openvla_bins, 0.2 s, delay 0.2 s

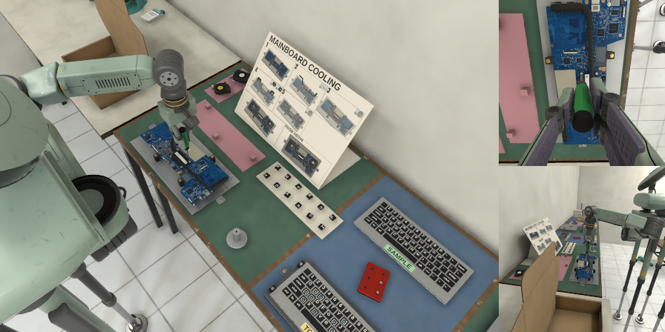R -185 -80 1078, 0 59 81, -77 51 -37, 20. Base. Camera 974, 0 -59 -81

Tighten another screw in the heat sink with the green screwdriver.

128 128 128 127 76 57 0 128 128 128
